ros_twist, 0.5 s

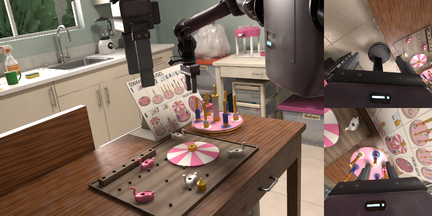R 252 -730 189, 0 0 -100, 31 -95 0, 46. L 445 159 477, 0 0 -100, 21 -98 -1, 110. Base. Camera 423 702 586, -1 -95 -31, -99 6 -13

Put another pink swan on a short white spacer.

right_twist: {linear: {x: 0.131, y: 0.197, z: -0.005}, angular: {x: 0.00, y: 0.01, z: 0.16}}
right_gripper: {position: 0.046}
left_twist: {linear: {x: -0.001, y: 0.001, z: 0.000}, angular: {x: 0.00, y: 0.00, z: 0.00}}
left_gripper: {position: 0.110}
cmd_vel: {linear: {x: 0.000, y: 0.000}, angular: {z: 0.000}}
